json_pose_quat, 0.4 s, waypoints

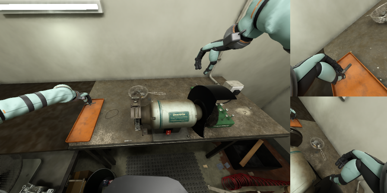R 460 -206 372, -1 1 -100, 95 30 0, 28, tips 12 19 104, 18 60 105, 3 60 106. L 556 400 55, -1 -15 -99, -99 -15 3, 3, tips 13 -32 105, 17 -47 105, 4 -47 104. Base. Head 2 40. Camera 111 1 550, 73 2 -69, 3 -100 0
{"right": {"position": [0.460, -0.206, 0.372], "rotation": [0.005, -0.592, -0.806, -0.001], "gripper": 0.028, "thumb": [0.012, 0.019, 0.104], "index": [0.018, 0.060, 0.105], "middle": [0.003, 0.060, 0.106]}, "left": {"position": [0.556, 0.400, 0.055], "rotation": [0.058, 0.758, -0.648, 0.044], "gripper": 0.003, "thumb": [0.013, -0.032, 0.105], "index": [0.017, -0.047, 0.105], "middle": [0.004, -0.047, 0.104]}, "base": [0.000, 0.000, 0.000], "head": [0.031, 0.699]}

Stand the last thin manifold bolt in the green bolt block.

{"right": {"position": [0.455, -0.206, 0.373], "rotation": [0.003, -0.592, -0.806, -0.001]}, "left": {"position": [0.553, 0.401, 0.057], "rotation": [0.057, 0.758, -0.648, 0.046], "gripper": 0.000, "thumb": [0.015, -0.047, 0.100], "index": [0.017, -0.037, 0.102], "middle": [0.004, -0.043, 0.103]}, "base": [-0.015, -0.010, 0.088]}
